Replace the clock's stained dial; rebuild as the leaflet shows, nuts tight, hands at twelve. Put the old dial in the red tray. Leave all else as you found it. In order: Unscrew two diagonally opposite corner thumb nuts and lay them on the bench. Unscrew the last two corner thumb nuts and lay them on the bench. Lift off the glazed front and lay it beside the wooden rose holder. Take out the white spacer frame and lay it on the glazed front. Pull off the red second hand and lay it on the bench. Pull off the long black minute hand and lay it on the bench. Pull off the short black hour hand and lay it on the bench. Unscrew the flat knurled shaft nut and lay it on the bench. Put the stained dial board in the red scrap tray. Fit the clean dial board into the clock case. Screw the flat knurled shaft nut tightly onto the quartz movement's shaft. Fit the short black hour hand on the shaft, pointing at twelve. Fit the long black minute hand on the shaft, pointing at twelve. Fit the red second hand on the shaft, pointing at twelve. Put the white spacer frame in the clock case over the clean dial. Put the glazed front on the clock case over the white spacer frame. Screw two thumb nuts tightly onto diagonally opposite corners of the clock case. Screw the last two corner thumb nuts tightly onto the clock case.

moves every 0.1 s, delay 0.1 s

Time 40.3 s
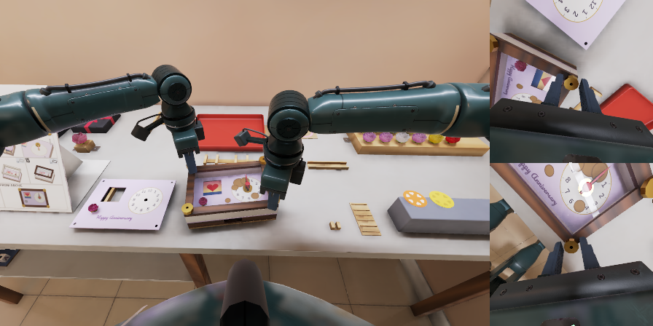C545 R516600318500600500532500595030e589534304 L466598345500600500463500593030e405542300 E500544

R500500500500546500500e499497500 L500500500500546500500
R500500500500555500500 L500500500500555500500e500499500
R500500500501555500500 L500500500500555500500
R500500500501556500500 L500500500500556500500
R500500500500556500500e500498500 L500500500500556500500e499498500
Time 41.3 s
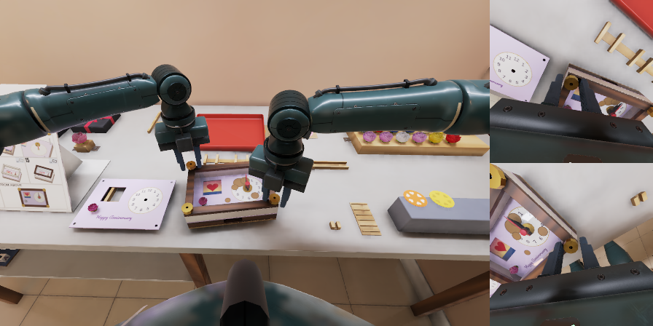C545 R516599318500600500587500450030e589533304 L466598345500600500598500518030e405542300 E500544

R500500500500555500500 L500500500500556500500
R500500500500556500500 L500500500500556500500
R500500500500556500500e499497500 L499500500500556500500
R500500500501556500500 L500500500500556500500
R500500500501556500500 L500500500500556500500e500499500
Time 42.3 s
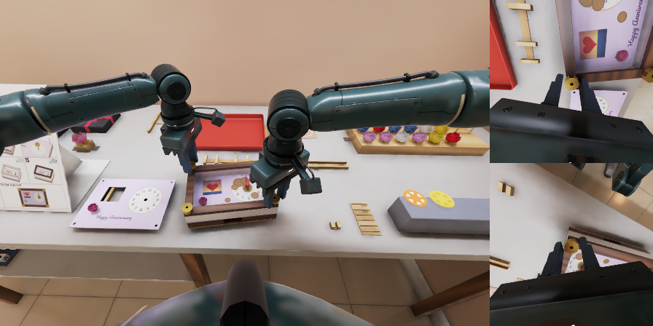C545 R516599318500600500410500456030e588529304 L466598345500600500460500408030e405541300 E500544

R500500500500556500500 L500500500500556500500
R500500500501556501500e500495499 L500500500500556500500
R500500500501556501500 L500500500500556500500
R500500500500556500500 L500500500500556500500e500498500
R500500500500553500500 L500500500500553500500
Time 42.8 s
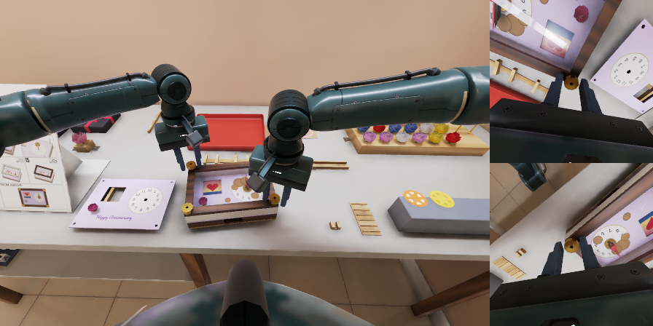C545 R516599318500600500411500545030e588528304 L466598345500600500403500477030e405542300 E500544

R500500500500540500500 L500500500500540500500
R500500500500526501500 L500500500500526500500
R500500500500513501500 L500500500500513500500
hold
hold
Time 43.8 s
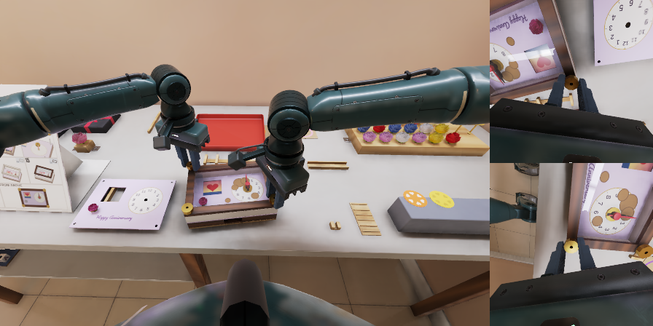C545 R516600318500600500455500589022e588527304 L466598345500600500408500540023e405542300 E500544

hold
R500500500500477499500e499497500 L500500500500478500500e500497500
R500500500500454499500 L500500500500457500500
R500500500500444499500 L500500500500448500500
R500500500500443499500 L500500500500447501500
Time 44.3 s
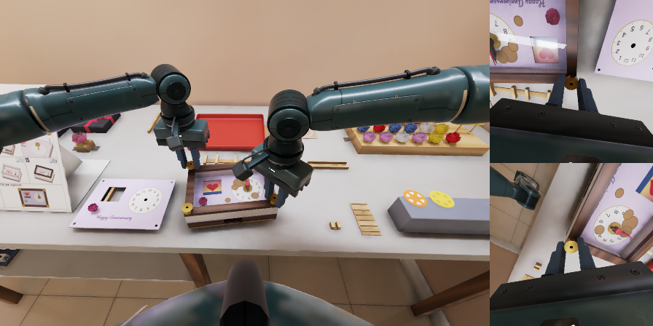C545 R516599318500600500416500554022e588528304 L466598345500600500400500491022e404542300 E500544

R500500500500443499500e501501500 L500500500500447500500e501498500
R500500500500443499500 L500500500500448500500
R500500500500443499500 L500500500500448500500
R500500500500443499500e498503501 L500500500500447500500
R500500500500443499500 L500500500500447500500e501497501
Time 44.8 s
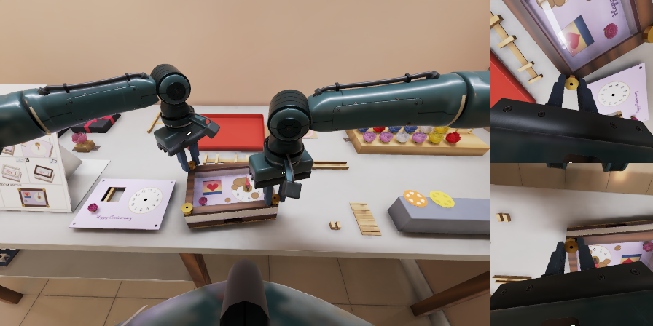C545 R516599318499600500407499463022e589529304 L466598345500600500443500418022e404542300 E500544

R500500500500443499500 L500500500500447500500
R501500500500443499500 L500500500500447500500
R501500500500443499500e500500500 L500500500500447500500
R501500500501444499500 L500500500500447500500
R501500500501443499500 L500500500500447500500e501498501
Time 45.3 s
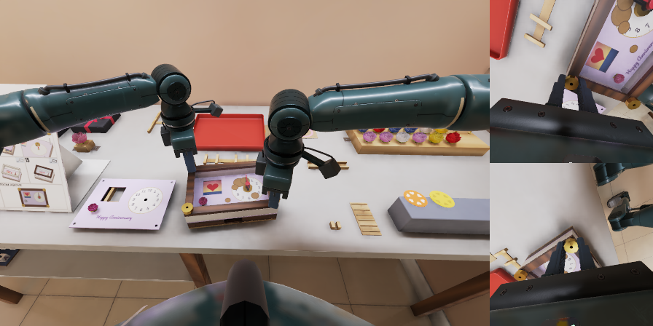C545 R516599318499600499486499401022e589531304 L466598345500600500537500407022e405541300 E500544

R501500500501443499500 L500500500500448500500
R501500500501443499500 L500500500500447500500
R501500500501443499500e500500500 L500500500500447499500e499499501
R501500500500443499500 L500500500500447500500
R500500500500443499500 L500500500500447500500
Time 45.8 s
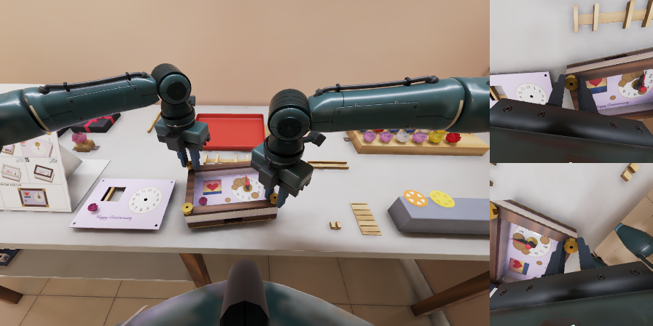C545 R516599318500600500579500438022e589532304 L466598345500600500598500478022e405541300 E500544

R500500500500444499500e498500501 L500500500500447499500
R500500500500444500500 L500500500500448499500
R500500500500443500500 L500500500500448500500
R500500500500443500500 L500500500500447500500e501499501
R500500500500446499500e500500500 L500500500500449500500
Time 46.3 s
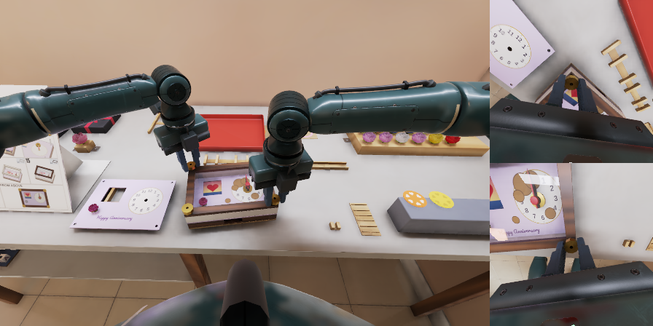C545 R516599318500600500588500547022e589534304 L466598345500600500566500575022e405542300 E500544

R500500500500459499500 L500500500500461500500
R500500500500474500500 L500500500500475500500
R500500500499487500500 L500500500500488500500
hold
hold
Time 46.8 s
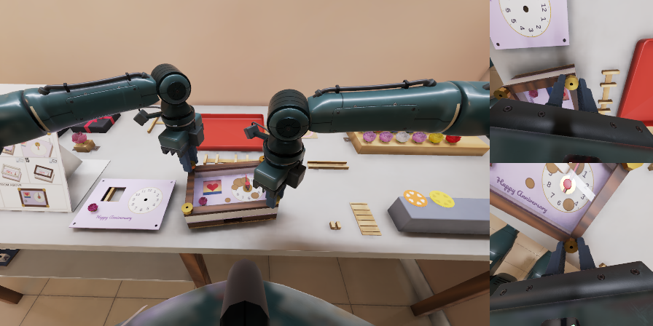C545 R516599318501600499560500580022e589534304 L466598345500600500530500595022e405541300 E500544

hold
R500496500 L500496500
R500493500 L500493500
R500494500 L500494500
hold
hold
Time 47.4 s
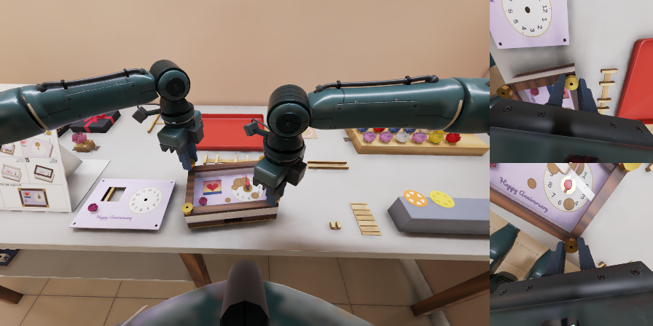C545 R516597318501600500560500580022e589533304 L466596345500600500530500595022e404541300 E500544

hold
R506492497501509500500 L495492506
R514486494501519500500 L488487514
R523490490500529501500e522492487 L478490526500501500500
R529497488499537501500e527494483 L469497535500502500500
R532501487500541500500 L464500540500502500500
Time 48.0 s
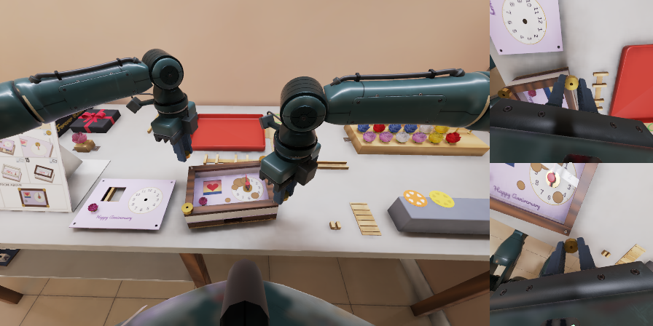C544 R521594316500600500578500562022e595531301 L461592351500600500531500595022e405539300 E500544

R531504487500541500500 L465503539
R525519489500533500500 L472516532500502501500e512503506
R517534493500524500500 L479531524
R509540496500513499500 L488540513
R503537499 L496541504
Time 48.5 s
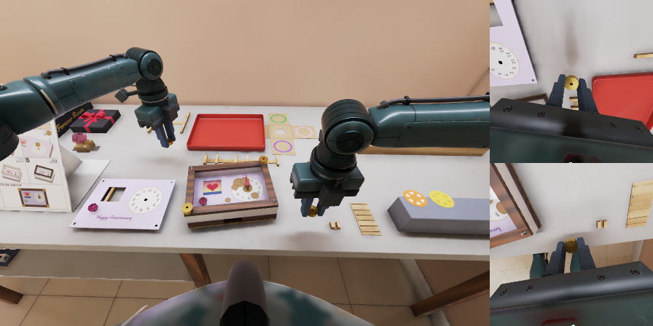C545 R536603310500600500600500500022e608536292 L444601370500600499534501594022e410544303 E500544

R500528500500500500500 L500532500
R500519500 L500522500
R500512500e499502501 L500513499
R500508500 L501508499
L500504500
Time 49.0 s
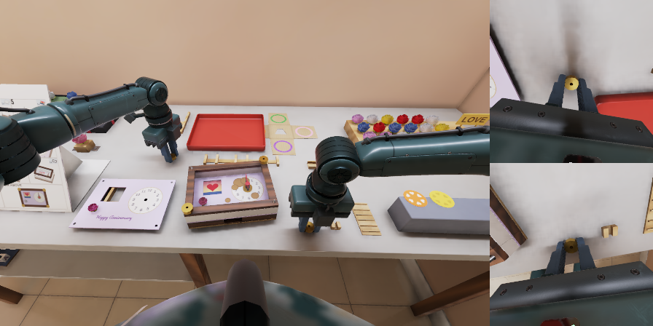C545 R536615309500600500600500499022e607540293 L443613370500600500534500594022e411549303 E500544

R500501500500500500514 L500503500500500500514
hold
R500501500
hold
hold
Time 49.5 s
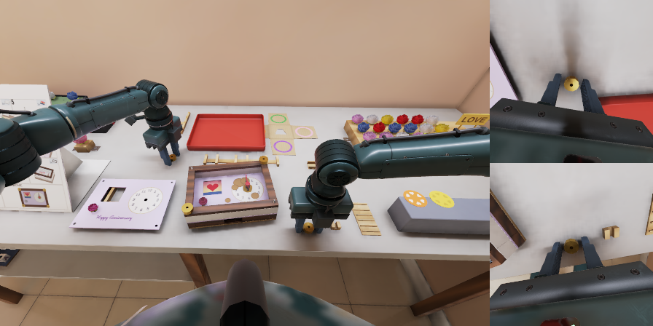C545 R536616309500600500600500499036e607540293 L443615370500600500534500594036e411550303 E500544

hold
R500486500 L500486500
R500471500 L501470500
R499457500 L501454500500502500500
R499452501500504500500 L501450498500506500500e495474500
R496460506500519500500 L504459492500521500500
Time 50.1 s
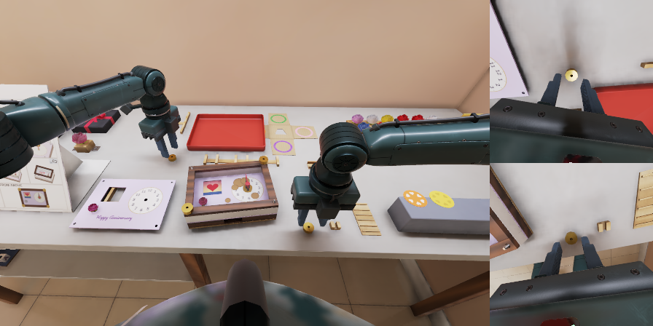C545 R536602309500600500600500498036e608533292 L444600370500600500536500593036e409542302 E500544

R493473511500535500500e493484504 L506474486500537500500
R492485513499543501500e490489506 L508487483500546499500
R492493514500545501500e491493506 L508494483500547500500
R492498514500546500500e489496508 L508499482499547500500
R492500514500545500500e488496508 L508500482499547500500
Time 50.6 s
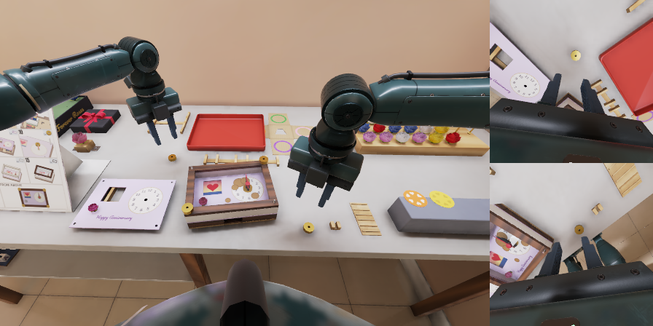C545 R533592315500600500582500443036e605528294 L447590363500600501584500554036e405538300 E500544

R492501514500545500500 L508501482500546500500
R492500514500545500503 L509500482500547500503
R492500514500545500500 L508500483500547500500
R491500514501545500500 L508500483500547500500e494498496
R492500514501545500500e489495506 L508500482499547500500
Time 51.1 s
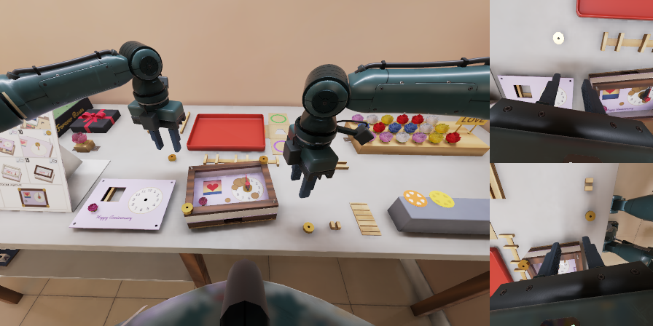C545 R528592322501600499512499401039e599527298 L451590353500600501596500470039e400539297 E500544

R492500513501545501500e489493505 L508499482499547500500
R492500514501545501500 L508500482500547500500
R492500514500545500500 L508500482500547500500
R492499514500545500503 L508500482500546500503
R492500514500546501504 L509500482500547500500
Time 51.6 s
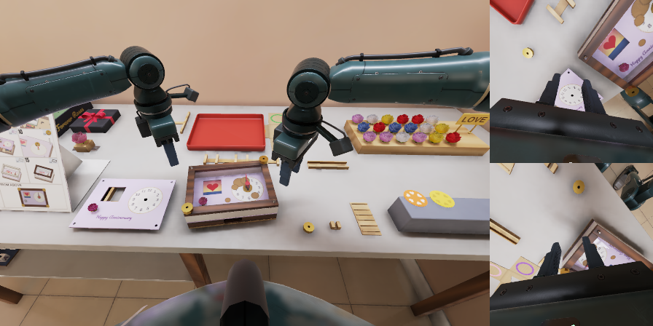C545 R524592330501600500435500424039e593525301 L455590344500600500539500408039e397538295 E500544

R492500514501546501500e488496505 L508500482500547500500
R492500514501545500500e487495505 L508500483500547500500
R492499513500545500500e486495505 L508500483500547500500
R492500513500545501500e486497505 L508500482500547500500
R492500514501545501500e487496504 L508499482500546500500
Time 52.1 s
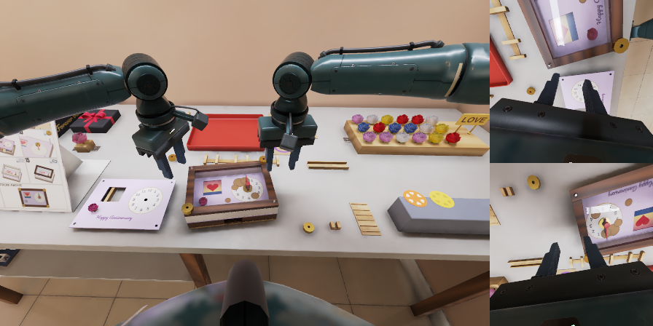C545 R519592338500600499400500507043e585523304 L460590333500600501447501415042e395539293 E500544

R492500514500545500500 L508499482500546500503
R492500514500545500500 L508500482500547500500
R492500514500545500500 L508501482500547501500e502498501
R492500513501545500500 L508500482500547501500e501498501
R492501513501544500500 L509499482500547500500e502498501
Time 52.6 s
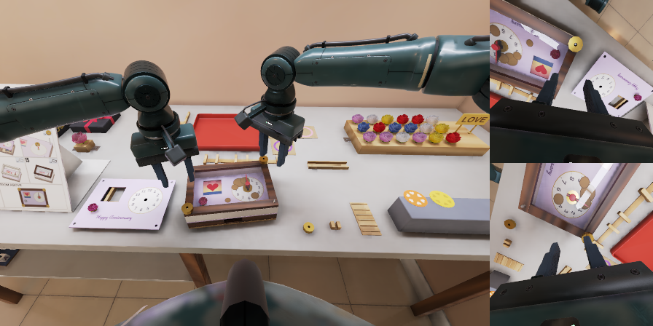C545 R515592344500600499432501573043e578523306 L464590324500600500403500477045e395539293 E500544

R492504513501543501500 L509500482499547500500
R493507512500538501500e487501503 L508501483499546500500
R496505508500523500500 L508504483500544500500
L507507485500540500500
R500500499500501500500 L504505491500524500500
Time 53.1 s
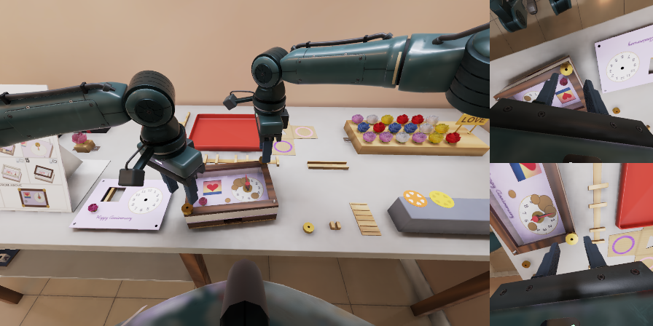C545 R511594351500600499495501600043e571523308 L469592314500600500424500565045e396540294 E500544

L501501497500509500500
R500500500
L500500500
R500501500501502500497 L500501500500501499495
R499504500501513500500 L500506500500510499500
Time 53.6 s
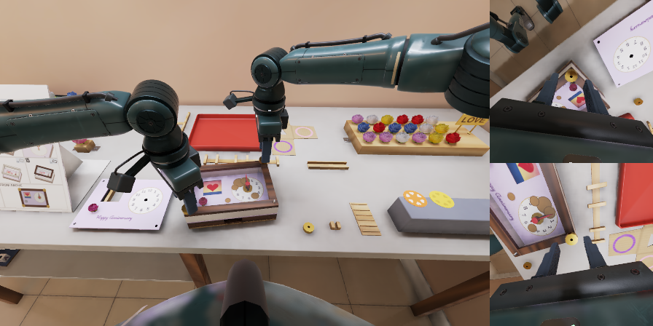C545 R511594351500600500495500600042e571523308 L469592312500600500434500575045e396541294 E500544

R499508500500524500495 L500511500500518500495
R499514501500522500500 L500515500500515500500
R500517501500514500500 L500515500500507500500
R500511500 L500509499
R500503500500502501465 L500503500500501500465
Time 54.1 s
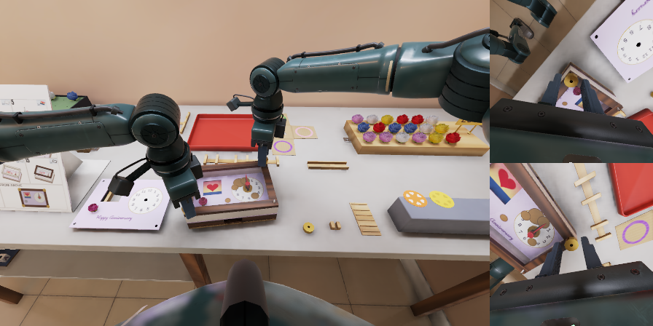C545 R511600351501600500525500597035e570525308 L469599312500600500451500587035e396544294 E500544

hold
R500500500500500500500 L500500500
hold
hold
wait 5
R499500499500484500500 L500500500500484500500
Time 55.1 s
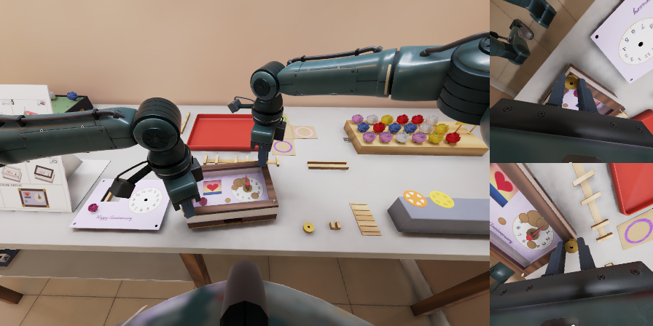C545 R511600351500600500526500597022e571525309 L469599312500600500451500587022e396544294 E500544

R499500499500470500500e500501500 L500500500500470500500
R500501499500472500500 L500500500500472500500e502497501
R500501499500481500500 L500500500500481500500
R500501500500491500500 L500500500500490500500
R500501500500497500500
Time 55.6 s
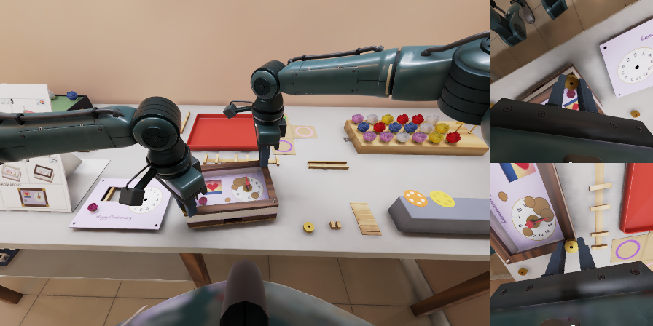C545 R511600351500600500489500599022e571526308 L469598312500600500422500563022e396543294 E500544

hold
hold
R500501500500477499500 L500500500500478500500
R500500500500455499500 L500500500499456500500
R500501500500446500500e501504501 L500500500499447500500
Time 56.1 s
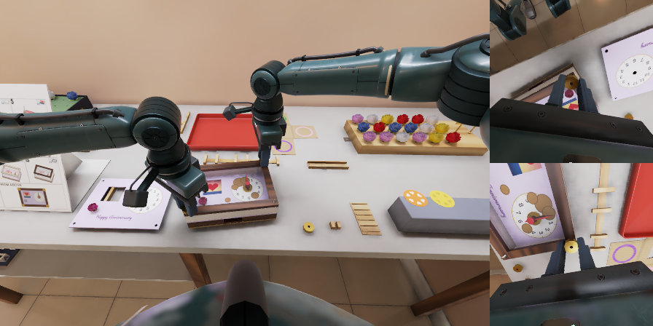C545 R511600351500600500466500594022e571527309 L469598312500600500410500544022e396544294 E500544

R500501500500445500500 L500500500499445500500
R500501500500445499500 L501500500500445500500
R500501500500445499500 L501500500500446500500e499500500
R499501500500445499500 L501500500500446499500
R499501500500445499500e499504501 L500500500500445499500
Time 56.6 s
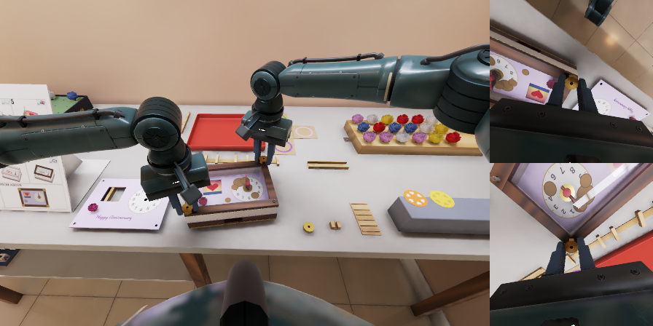C545 R511600351500600500405500531022e572529309 L469599312500600500410500457022e396545294 E500544

R499501500499445499500 L500500500500445499500
R499501500499445499500 L501500500500446499500e500499500
R499501500500445499500 L501500500500446499500
R499501499500444499500e500501500 L501500501500445499500
R499501499500445499500 L501500501500445499500
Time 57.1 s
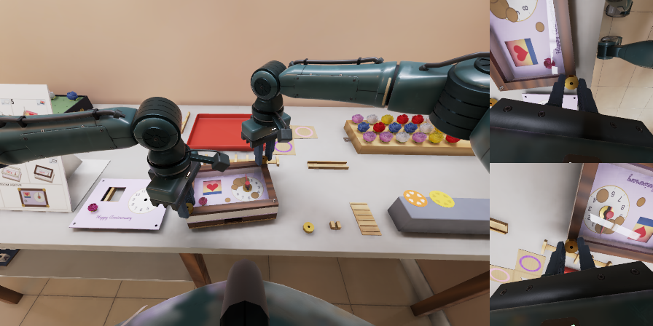C545 R511600351500600500430500429022e573532309 L469598312499600500498500400022e396545294 E500544

R499501499500445499500 L501500501500446499500
R499501499500445499500e500503500 L501500501500445499500e499500499
R499501499500445499500 L500500501500445499500
R499501498499444499500 L500500501500446499500
R499501498499444499500e500503500 L500500501500446499500
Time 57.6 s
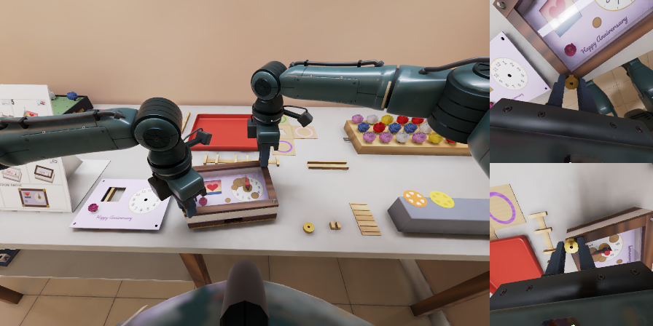C545 R511600351500600501514501401022e573533309 L469599312499600500578500437022e396546294 E500544

R499501498499445499500 L501500501500445499500
R499501498499445499500 L501500501500445499500
R499501498499445499500e500501500 L500500501500445499500e500498500
R499501498499445499500 L500500501500445499500
R499501498499445499500 L500500501500446499500
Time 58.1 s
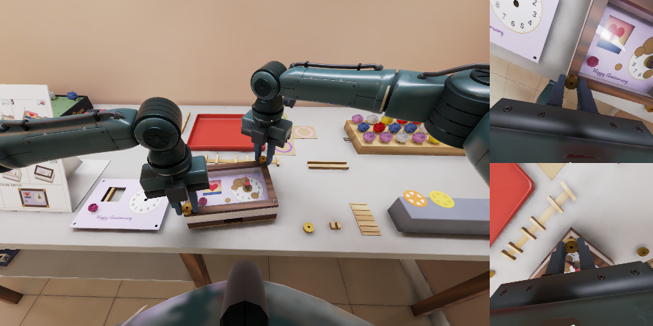C545 R511600351500600501595500469022e574535309 L469598312500600499591501541022e396546294 E500544

R500501499499445499500e500502500 L500500501500446500500
R500501499499445499500 L500500501500445500500
R500501499499447499500 L500500501500448500500
R500501499500459499500e500501500 L500500501500460500500
R500501499500474499510 L500500501500474500510
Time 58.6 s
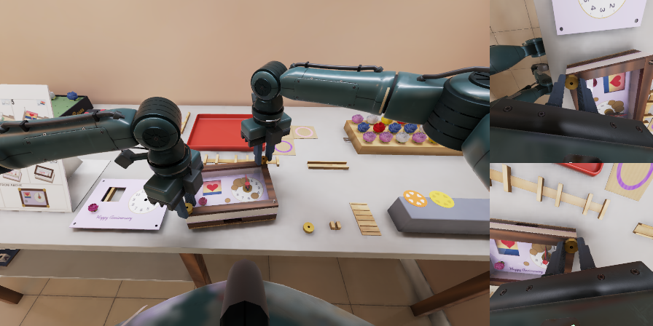C545 R511600351499600500579500562022e574537309 L469599312500600499518501598022e396548294 E500544

R500501499500488499508 L500500501500487500508
R500500500500496499500
R500499500
hold
hold
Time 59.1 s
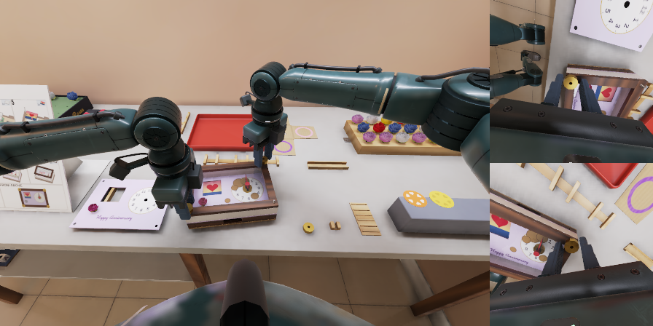C545 R511600350500600500567500574030e574537309 L469599312500600500502500600030e396548294 E500544

hold
R500500500500523500500 L500500500500523500500
R500500500500546501500e500497500 L500500500501546500500
R500500500500555501500 L500500500501555500500
R500500500500556500500 L500500500500556500500e501495501
R500500500500556500500e499498500 L500500500500556500500
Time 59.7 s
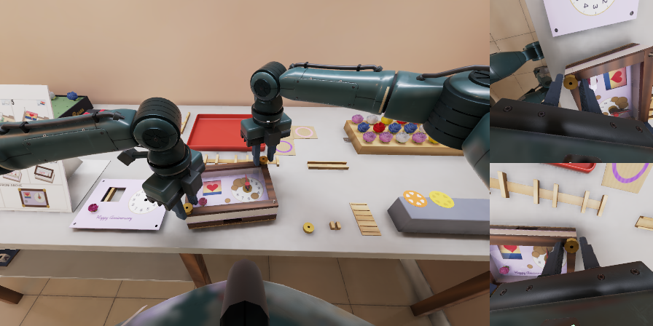C545 R511600350500600500596500530030e574536309 L470599312500600500552500585030e396548294 E500544

R500500500500556500500 L500500500500556500500
R500500500501556500500e499496500 L500500500500556500500
R500501500501556500500 L500500500500556500500
R500499500500555501500e500497500 L500500500500555500500
R500499500500555501500 L500500500501555500500
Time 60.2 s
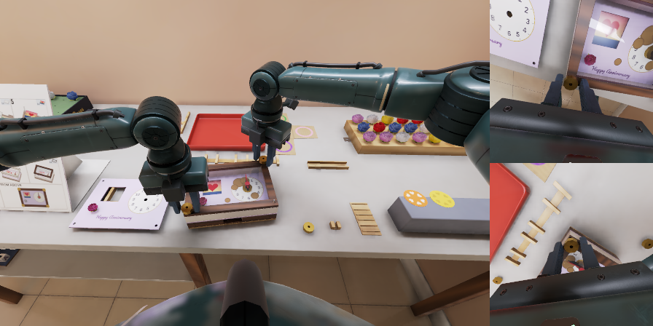C545 R511600350501600500574500433030e573534309 L470598312500600500600500499030e396546294 E500544

R501500501500556500500e500495499 L500500500501556500500
R500501500500556500500 L500500500500556500500
R500500500500556501500 L500500500500556501500
R500500500501556501500e500497500 L500500500500556500500
R500500500500556500500 L500500500500556500500
